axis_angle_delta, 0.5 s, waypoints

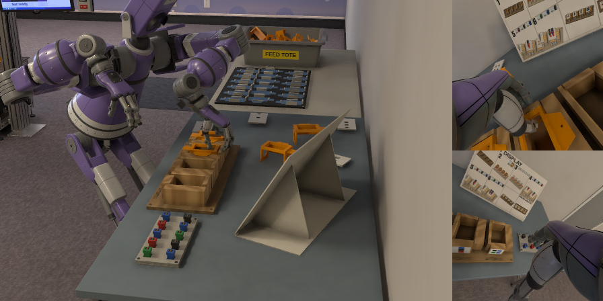R 432 -360 248, 0 0 -100, 100 0 0, 96, tips 15 -12 123, 21 106 124, 4 106 125, -13 107 122. L 514 -50 80, 0 -3 -100, -87 -50 2, 31, tips 15 -26 124, 23 -71 125, 6 -73 126, -10 -40 65. Base. Camera 1726 -1422 843, -60 70 -39, 76 65 0

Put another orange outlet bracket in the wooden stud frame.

right position: 0.0 0.1 0.1; rotation: 0.30 0.94 0.17 0.2; thumb: 0.0 0.0 0.0; index: 0.0 0.0 0.0; middle: 0.0 0.0 0.0; ring: 0.0 0.0 0.0
left position: 0.0 0.0 1.2; rotation: 0.42 -0.09 -0.90 0.5; gripper: 2.5; thumb: 0.0 0.0 0.0; index: 0.0 0.4 0.0; middle: 0.0 0.6 0.0; ring: 0.0 0.0 0.1
base: 0.0 0.0 0.0
